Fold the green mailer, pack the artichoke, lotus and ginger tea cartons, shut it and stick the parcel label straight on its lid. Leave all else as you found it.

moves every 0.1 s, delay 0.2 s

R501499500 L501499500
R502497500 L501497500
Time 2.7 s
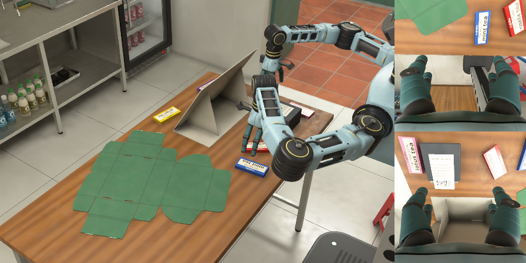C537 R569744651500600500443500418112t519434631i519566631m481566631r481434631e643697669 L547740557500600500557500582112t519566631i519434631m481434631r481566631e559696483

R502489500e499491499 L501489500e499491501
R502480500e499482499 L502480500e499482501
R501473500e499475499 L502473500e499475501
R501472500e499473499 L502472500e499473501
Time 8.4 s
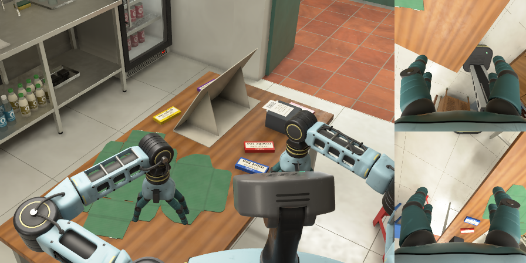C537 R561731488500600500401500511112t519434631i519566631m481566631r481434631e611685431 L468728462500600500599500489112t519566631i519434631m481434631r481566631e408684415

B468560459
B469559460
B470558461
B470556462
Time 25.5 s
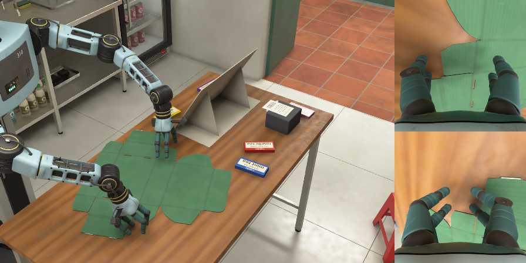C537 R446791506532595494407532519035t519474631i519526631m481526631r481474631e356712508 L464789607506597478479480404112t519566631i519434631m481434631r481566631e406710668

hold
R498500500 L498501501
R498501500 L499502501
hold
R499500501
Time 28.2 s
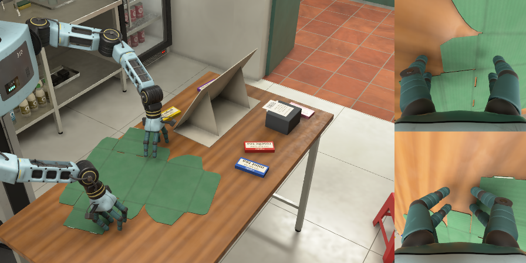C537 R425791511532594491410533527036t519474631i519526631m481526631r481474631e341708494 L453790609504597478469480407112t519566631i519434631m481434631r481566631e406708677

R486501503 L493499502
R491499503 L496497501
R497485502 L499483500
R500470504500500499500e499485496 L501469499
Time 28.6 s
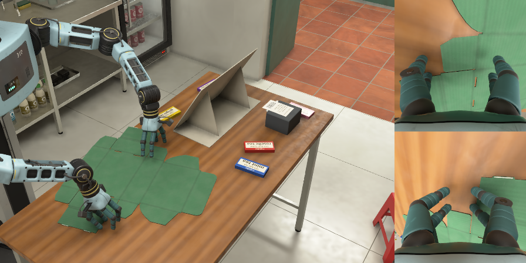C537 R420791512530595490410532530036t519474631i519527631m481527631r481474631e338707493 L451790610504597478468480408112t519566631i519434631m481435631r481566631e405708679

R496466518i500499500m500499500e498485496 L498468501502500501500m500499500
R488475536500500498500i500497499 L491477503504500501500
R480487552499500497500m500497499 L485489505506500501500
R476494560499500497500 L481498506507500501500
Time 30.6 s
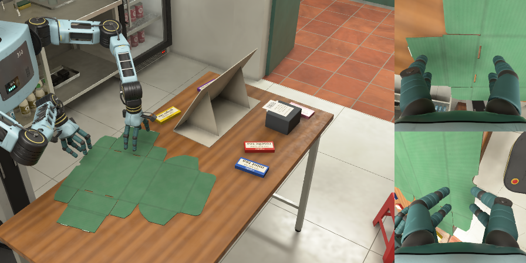C537 R380785598547587484418550527036t519474631i519526631m481526631r481474631e363726532 L434782616500600500469500405112t519566631i519434631m481434631r481566631e406701681

hold
hold
hold
hold
R499500499
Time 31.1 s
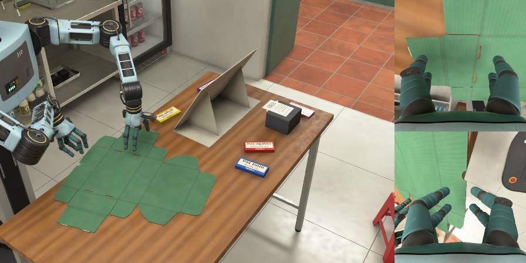C537 R378786600547587485417549527036t519474631i519526631m481526631r481474631e363727534 L434783616500600500469500405112t519566631i519434631m481434631r481566631e406701681

R499501499
hold
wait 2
R500505499 L498513500
R500510498 L497525500
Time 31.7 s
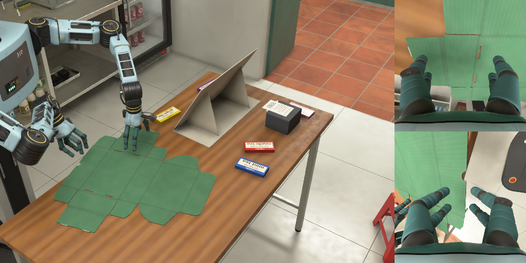C537 R378786600547587485417549527036t519474631i519526631m481526631r481474631e363727534 L434783616500600500469500405112t519566631i519434631m481434631r481566631e406701681

R501514498 L497529500
R501515498 L498523500
R501515499 L499515500
R500514499 L499510499
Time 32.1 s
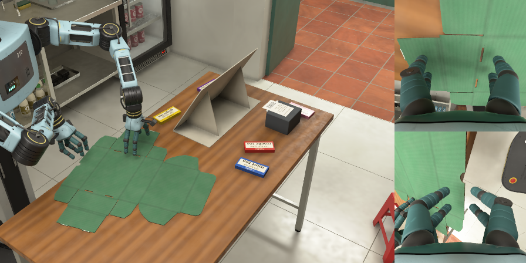C537 R379789599547587485417549527036t519474631i519526631m481526631r481474631e362728533 L434790616500600501469500405112t519566631i519434631m481434631r481566631e406705679

R499509499 L499505500
L499503500
Lm500501500
hold
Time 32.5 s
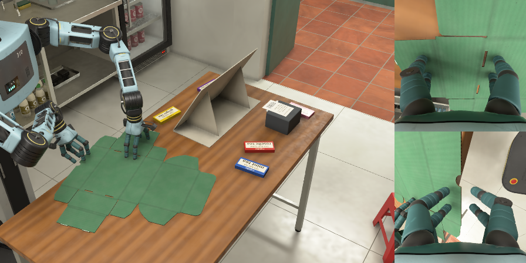C537 R379794599547587485418549527036t519474631i519526631m481526631r481474631e361729534 L434793615500600500469500405112t519566631i519434631m481433631r481566631e406706679

R500500500
Lm500501501
L499504500
hold
L499505500m500502501
hold
Li500501501
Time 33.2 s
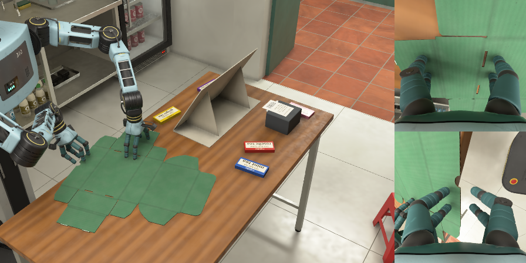C537 R379794599547587485418549527036t519474631i519526631m481526631r481474631e361729534 L434793615500600500469500405112t519566631i519433631m481433631r481566631e406706679

Li500502501
Lm500503501
R501500499
R507502497 Lr500499501
R513502495
R519497493500500501500 Lm500503501
R521490492501499503500 Lt500499501
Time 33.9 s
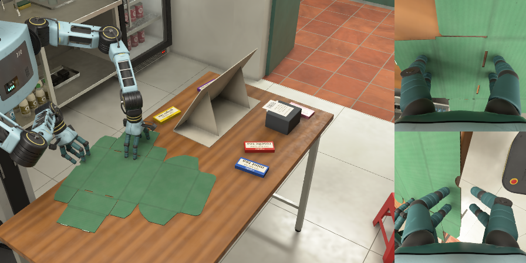C537 R380794599547587485418549527036t519474631i519526631m481526631r481474631e361729533 L434793615500600500469500405112t519566631i519434631m481433631r481567631e406706679

R522482492503500508500
R521477493505500514500 Lr500498500
R521478493506500519500 Lm500503501
R523481493507500521500i500495499m500495499 Li500502500
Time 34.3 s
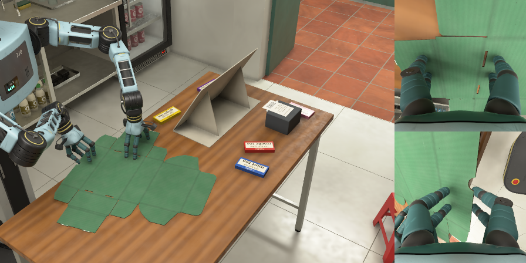C537 R387791596541590486414544528039t519474631i519529631m481529632r481474631e363724528 L434793615500600500469500405112t519567631i519434631m481434631r481567631e406706679

R525483493507500521500m500493499
R527484492508500521500i500492499m500492499 L497505501t499498500r500497501
R529486491507500519500i500492499m500491499 Li500503501
R533489490506501515500i500492499
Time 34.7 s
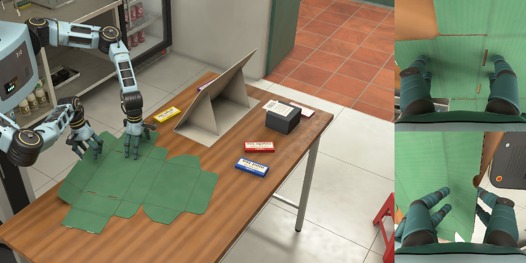C537 R394785594518598494407519530040t519474631i519530631m481531632r481474631e363720525 L434793615500600500470500405112t519567631i519434630m481434631r481567630e406706679

R535494489504501510500i500493499m500491498
R535500489
R533508488i500494499m500492498 Li500503502r500497502
R529513489m500492499
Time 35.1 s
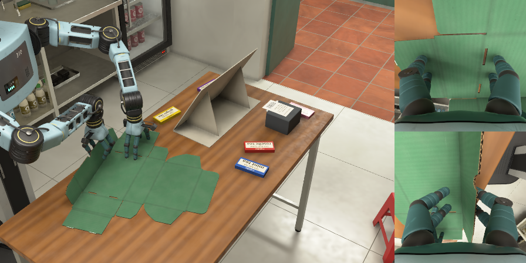C537 R405781591500600500405500531036t519474631i519526631m481528631r481474631e365718526 L434793615500600500469500405112t519566631i519434630m481434631r481567630e406706679

R521513492 Lt499498501
R511509495
R500503499499500497500i500498500m500495500 Lt499498501r500496501
R490497502498500494500m500496500
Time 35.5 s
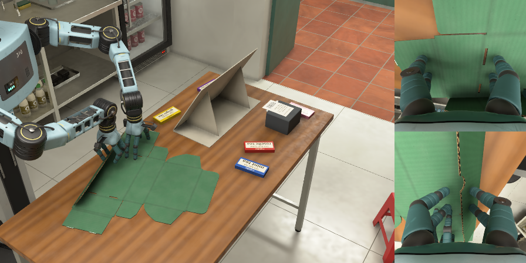C537 R414785588499600501405499531033t519474631i519524631m481524631r481474631e366718529 L434793615500600500469500405112t519566631i519434631m481434631r481567631e406706679

R477492503496500490500i500499500
R467490501495500488500i500501500m500498500
R464493491496500488500i500503500m500499500 Lr500496502
R465498479496500489500m500501500
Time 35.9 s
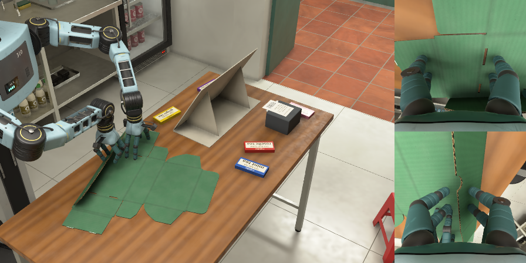C537 R410783588507600498405507531032t519474631i519522631m481522631r481474631e364718525 L434793615500600500469500405112t518566631i519433631m481434631r481566631e406706679

R467503469497500491500i500503500e479496465 Lt499498501i500504501
R468506465497500492500m500501499
R468506463497500493500m500501499
R469507463497500493500m500502500
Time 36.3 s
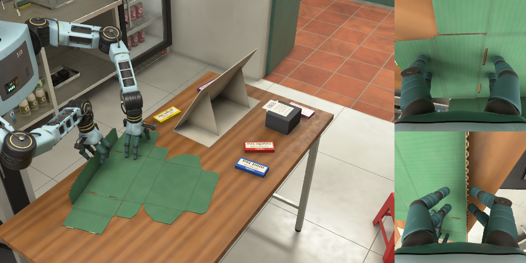C537 R398782581521598494407522530035t519474631i519525631m481523631r481474631e357717513 L434793615500600500469500405112t518566631i519434631m481434631r481567631e406706679

R470506464497500493500
R473506468497500493500 Lr500495502
R481504479m500502500 Lm500502502
R490502490m500501500
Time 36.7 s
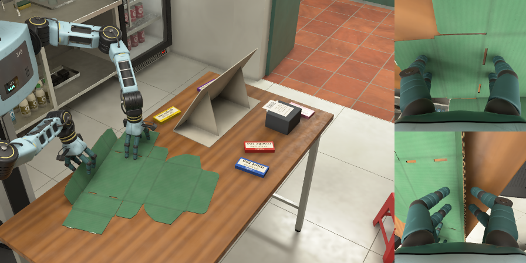C537 R388785568530595491410531529036t519474631i519526631m481525631r481474631e346716501 L434793615500600500469500405112t518566631i519434631m481434631r481566631e406706679

Lt500498500r500495501
hold
Lm500503501r500496501
hold
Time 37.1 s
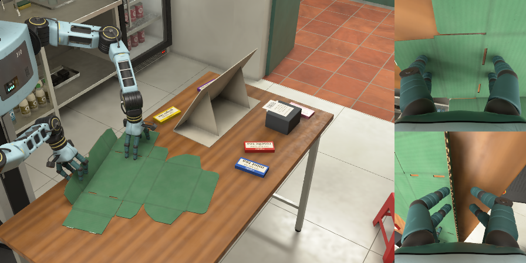C537 R385785564533594490411534529036t519474631i519526631m481526631r481474631e344715499 L434793615500600500469500405112t518565631i519434631m481433632r481566631e406706678

Lt500499501
R501500501 Lm500503500
R501500502
Li500503502
hold
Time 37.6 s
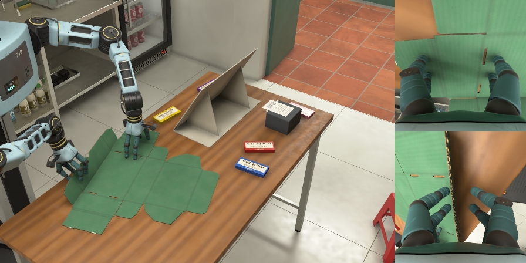C537 R385786564532594490411534529036t519474631i519526631m481526631r481474631e344715499 L434793615500600500469500405112t519566631i519434631m481434631r481566631e406706678

hold
R502501496498498493500t500504500i500496500m500496500r500504500 L498482502t500493501i500508501m500508501r500491501
R504502493496496488500 L497461502500499500500t500488500i500512500m500513500r500487500
R503502494496496488500t500504500i500496500m500496500r500504500 L496449503500495500500m500512500
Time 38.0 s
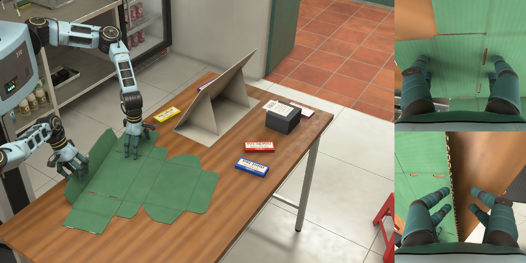C537 R385786564534593489411536528035t519475631i519526631m481525631r481475631e344716499 L434792615500600500469500405112t519564632i519436632m481436631r481564631e406706679

R501500497497498492500t500504500i500496500m500496500r500504500 L492455504500490500500t500491499i500508498m500511499r500490499
R500500498499499496500t500504500i500496500m500496500r500504500 L489469506500485501500t500490500i500509499m500511500r500489500
Rt500504500i500496500m500496500r500504500 L486482508500480501500t500489500i500510500m500512500r500488500
Rt500504500i500496500m500496500r500504500 L485489509500477501500t500489500i500512500m500512500r500488500
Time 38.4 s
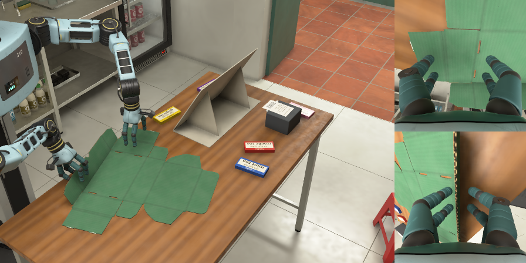C537 R387786562545589487415546524024t519480631i519521631m481520631r481480631e342716498 L432777616501600500479500402086t519551631i519448631m481450631r481550631e405699685

Rt500504500i500496500m500496500r500504500 L484492509501476501500t500489500i500512500m500512500r500489500
Rt500504500i500496500m500496500r500504500 L483492509501476500500t500489500i500511500m500512500r500488500e497494510
Rt500504500i500496500m500496500r500504500 L483492509500477500500t500490500i500511500m500505500r500495500
Rt500504500i500496500m500496500r500504500 L483492509500477500500t500495500i500505500m500505500r500495500
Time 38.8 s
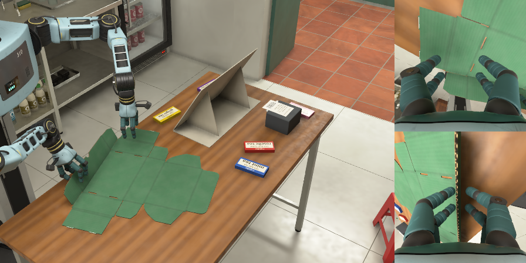C537 R387786562545588488415547524015t519485631i519516631m481516631r481484631e342716498 L427774620500600500507500400060t519537631i519461631m481464631r481537631e404697689

Rt500504500i500496500m500496500r500504500 L484493510500477501500t500497500i500505500m500503500r500496500
Rt500504500i500496500m500496500r500504500 L484493509500476501500t500494498i500509498m500511498r500489498
Rt500504500i500496500m500496500r500504500 L484493509500476501500t500483495i500526493m500526493r500474493
R500500500500500501500t500504500i500496500m500496500r500504500 L483492509500476500500t500501500i500501500m500501500r500501500
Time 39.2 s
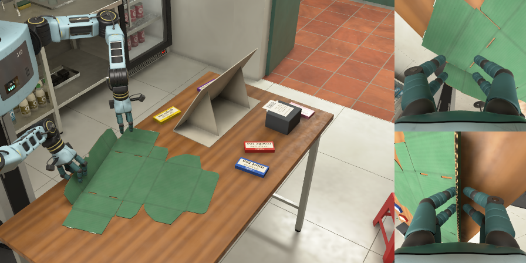C537 R387786562545588488415547524006t519489631i519512631m481512631r481488631e342716498 L421771623500600500536500407046t519530631i519468631m481469631r481530631e402696694

R500499500501500504500t500505500i500501500m500501500r500499500 L483492510501477500500t500505501m500493501r500507501
R502499499502500509500t500504498i500494498m500494498r500506498 L483492509501477500500m500487503r500513503
R504498499504500514500t500514492i500477487m500477487r500522488 L484493509500477501500
R506497498505500518500t500523484i500463473m500463473r500535474 L485494509500476501500
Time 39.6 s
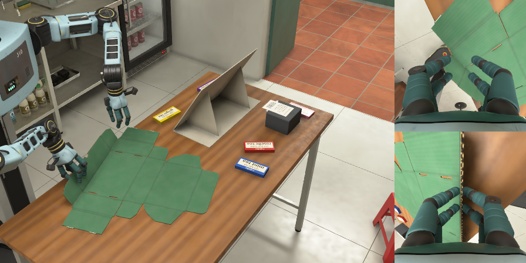C537 R387786562541591489413542524001t519493631i519510631m481510631r481491630e342715498 L416768626501600500561500421041t519529631i519472631m481472631r481528631e400695699

R507497498506500521500t500526482i500462469m500461469r500536471 L485496509500476501500
R508497498506500522500t500525483m500462469 L487502507500476500500e496500506
R507497498507500522500 L490509505500477500500e498501503
R506497499506500517500t500524484 L494517503500477500500
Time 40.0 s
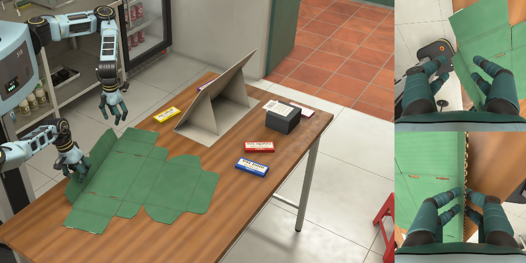C537 R389786561518598494405519526000t519495629i519507630m481507630r481495629e345712499 L411767629500600500581500442044t519530631i519470631m481470631r481530631e397695703

R504497499504500512500 L496522502500477500500
L498522501500481500500
L498517500500485500500
R499500500500500501500 L498510500
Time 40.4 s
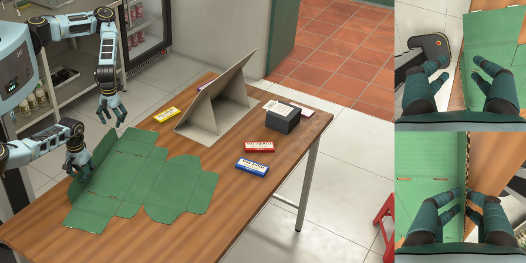C537 R391785561501600500404501527000t519495629i519507630m481507630r481495629e347711500 L409774630500600500594500466044t519530631i519470631m481470631r481530631e397698702

hold
L499501500
L500500500500500500500
hold
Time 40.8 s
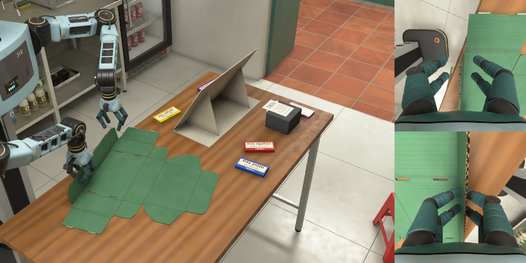C537 R391785561501600500404501527000t519495629i519507630m481507630r481495629e348711500 L409777630500600500596500473044t519530631i519470631m481470631r481530631e397699702

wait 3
R498500500
hold
hold
R494499501 L495499501
R490499502 L491499502
R487499503 L487500503
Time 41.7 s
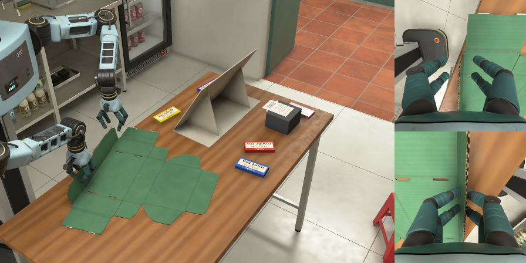C537 R391785561501600500404501527000t519495629i519507630m481507630r481495629e347711500 L409777630500600500596500473044t519530631i519470631m481470631r481530631e397699702

R487499503 L487500503
R491500502 L491500502
R495500501t500523485i500462468
hold
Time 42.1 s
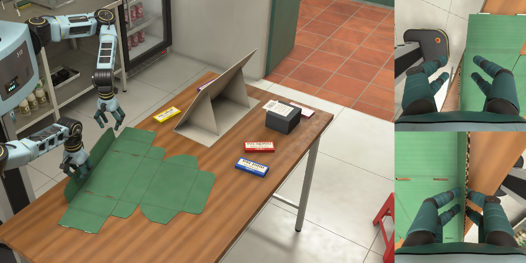C537 R387785562501600500404501527000t519495629i519508630m481507630r481495629e346711499 L405777631500600500596500473044t519530631i519470631m481470631r481530631e397699703

hold
L507511499500501500500
L517519496500502500500
L528516491
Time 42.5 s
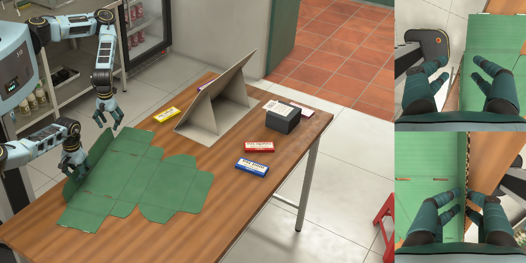C537 R386785562501600500404501527000t519495629i519507630m481507630r481495629e346711499 L405777631500600500596500473044t519530631i519470631m481470631r481530631e397700703

L536504486
L536495478
L531493470e516498467
L521494461
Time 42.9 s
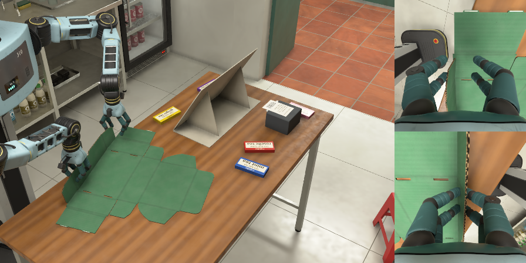C537 R386785562501600500404501527000t519495629i519508630m481507630r481495629e346711499 L415782627499600500596501471044t519530631i519470631m481468631r481530631e400701696

L510495456
L496497456
L484499458m500503499
L472502465
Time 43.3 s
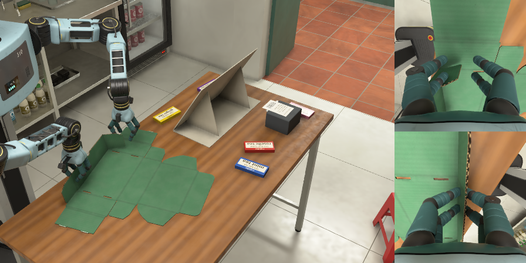C537 R386785562500600500404500527000t519495629i519508630m481506630r481494629e346711499 L423780614499600501596501471044t519530631i519470631m481468631r481530631e406702683

L466503473
L471503484m500501500
L481501492
L493494499
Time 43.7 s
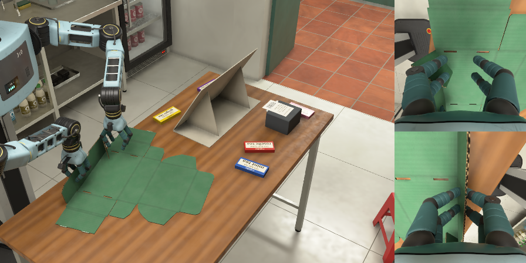C537 R386785562500600500404500527000t519495629i519507630m481507630r481495629e346712499 L414780602500600500596500471044t519530631i519470631m481471630r481530631e407704674

L502485502m500499501
L512471505499502500500m500498501
L520462507499504499500
L523466508497509498500m500498500
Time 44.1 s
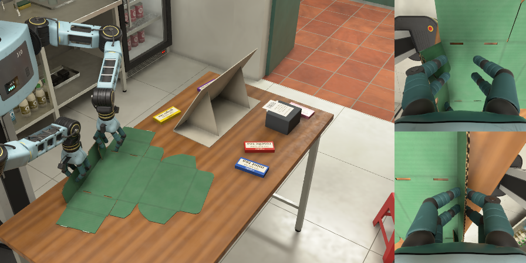C537 R386785562500600500404500526000t519495629i519507630m481507630r481495629e346711499 L412778601500600500596500471044t519530631i519470631m481472631r481530631e407702675

R499498500501500500500 L523477509495514497500
R499497500502500500500 L523489508493519497500
R499497499503500499500t500522486m500463468 L523495508492521496500
R499497499503500499500 L523497508491522496500
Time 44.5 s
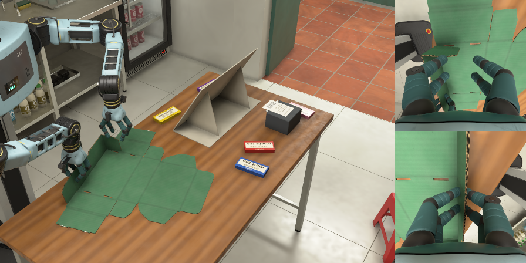C537 R386785562501600501404500526000t519495629i519507630m481507630r481495629e346711499 L420767604502600495591496460044t519530631i519470631m481470631r481530631e407698681

R498496498503501499500 L522497508491522496500
R498496498504501499500 L522497508492522496500
R498496498504500499500 L522498508492521495500e495500514
R499497499504500499500 L522499508491521495500e496500511
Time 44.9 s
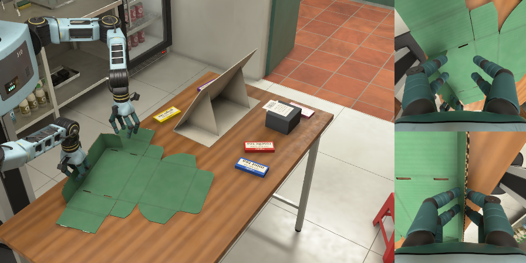C537 R386784561502600504404501527000t519495629i519507630m481507630r481495629e343711497 L428766606503599484577487438044t519530631i519470631m481469631r481530631e405698688

R499496499504500499500 L522501508491521495500
R499497499504500499500 L521503508491522496500
R499497499503500499500 L521506508492522496500
R499498499 L520508508492522496500
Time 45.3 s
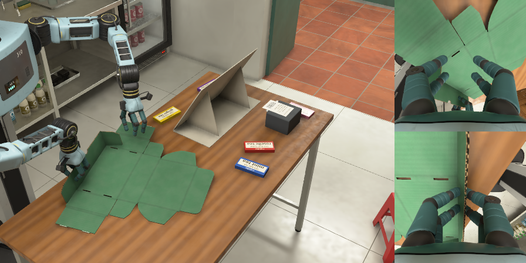C537 R386782561503600508404500527000t519495629i519507630m481507630r481495629e341710495 L436766608503596473558477422044t519530631i519470631m481469631r481530631e403699692

L519511508491522495500
L519512508491522495500
L518513508491522495500
R499500500501500500500 L518513508491521495500
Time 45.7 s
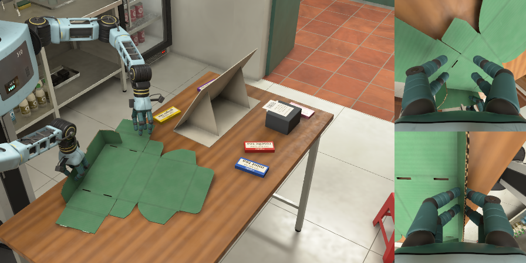C537 R386782560503599510404501527000t519495629i519507630m481507630r481495629e340710495 L443769611498593463533466412044t519530631i519470631m481469631r481530631e402702693

L518514507491521496500
L518515507492522495500
L516519506492522495500
L511528505492522495500
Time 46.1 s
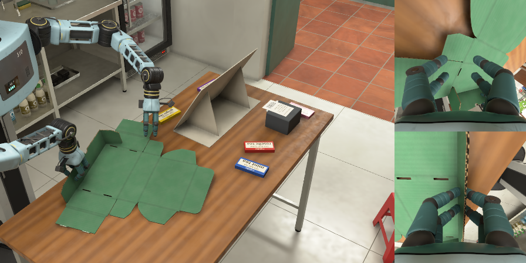C537 R386782561503599510404500527000t519495629i519507630m481507630r481495629e340710495 L450774613492589455508455411044t519530631i519470631m481469631r481530631e402707690

L507535503492521496500
L502530502494515497500
L500518501497508497500
L499507500499503498500
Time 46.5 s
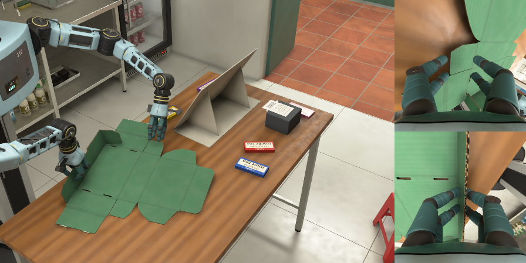C537 R386782560503599510404500527000t519495629i519507630m481507630r481495629e340710495 L454784615483584449483447417044t519530631i519470631m481469631r481530631e402715682

hold
hold
hold
Rt500522487i500462468m500462467 L496499492
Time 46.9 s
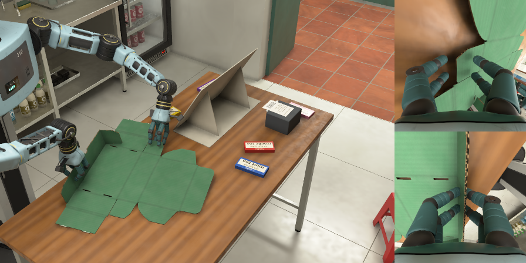C537 R386782560503599510404500527000t519495629i519507630m481507630r481495629e340710495 L454787615482584448478445419044t519530631i519470631m481469631r481530631e402716681

L494499484
L492498480503500499500
L493497481508500498500
R499500501500500500500 L494495485513500496500
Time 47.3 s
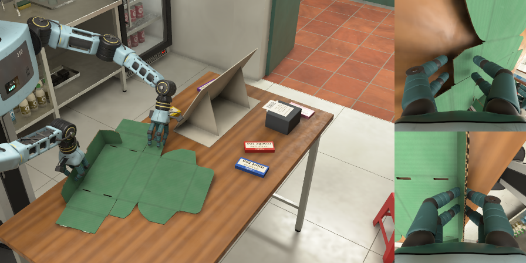C537 R386782561503599510404500527000t519495629i519507630m481507630r481495629e340710495 L453787611482584449478446419044t519530631i519470631m481469631r481530631e403716679

L496494488517501494500
R499501502499500500500 L496495492519501493500
R499502502498500500500 L497497493519501493500
R500503502497499501500 L496499493519501493500m500501500
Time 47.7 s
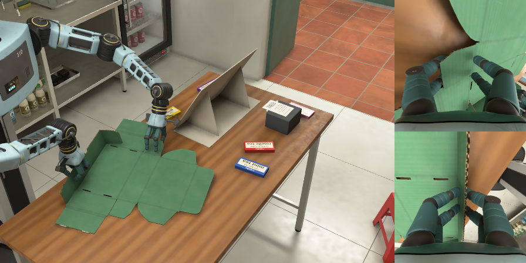C537 R386782561503600509404500527000t519495629i519507630m481507630r481494629e341710495 L452786607486592463475461412045t519530631i519469631m481469631r481530631e405711675

R500503502496499501500 L496500492518500493500
R500503503496499501500 L496500491518500493500
R500503503496500501500 L496500490517500494500
R500503503497500501500 L495498488517500494500m500502500
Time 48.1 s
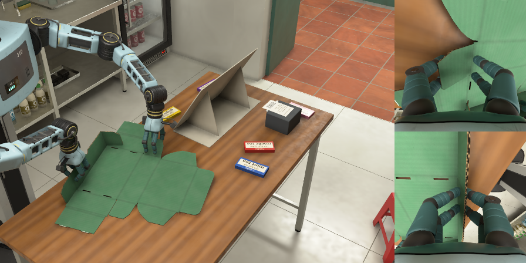C537 R386783561502600505404501527000t519495629i519507630m481507630r481494629e343711497 L451787605494599484472483405045t519530631i519469631m481469631r481530631e407708667

R500503502497499501500 L494494485517500494500
R499502502 L492489480515500494500
L491486475511500496500
R499500501 L490487472505500498500
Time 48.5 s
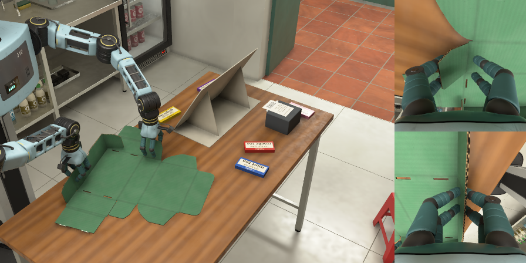C537 R386785562501600501404500527000t519495629i519507630m481507630r481494629e346712499 L450786600501600505472505404045t519530631i519469631m481469631r481530631e407706655

L489491470500500500500
L489496469495500501500
R499499501499499501500 L489503469492500502500
L489511471492500502500
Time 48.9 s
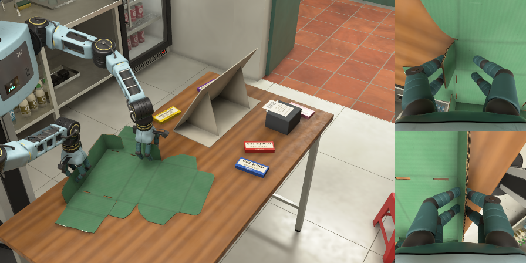C537 R386785562501600501404501527000t519495629i519507630m481506630r481494629e346712499 L447782590503599510472511405045t519530631i519469631m481469631r481530631e404705645

L490518474493500502500
L493519481495500501500
L495517488
L497511494
